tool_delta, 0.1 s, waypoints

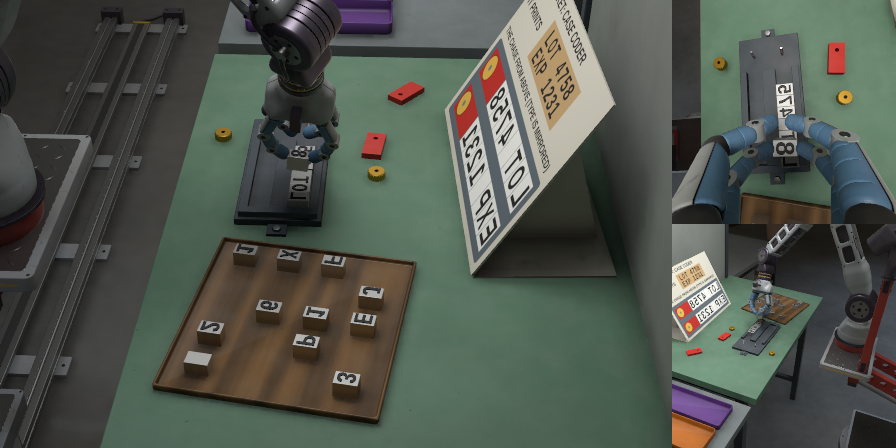R -55 832 1290, -4 91 41, 99 9 -10, 6, tips 18 -13 143, 18 9 143, -18 22 146, -18 -20 146. Camera 927, 0 60 80, 100 1 0

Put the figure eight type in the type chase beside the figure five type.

R528499513496501502499t500500500i500499500m500488496r500513496
